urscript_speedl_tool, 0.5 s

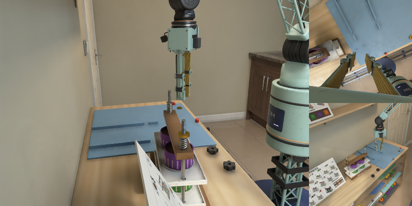R 103 277 946, 0 100 -2, 43 2 90, 42. Camera 486, -1 32 95, 100 3 0

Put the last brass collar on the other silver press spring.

speedl(in_tool([0.085, 0.214, 0.081, 0.00, 0.00, 0.00]), a=5)
rq_move(194)
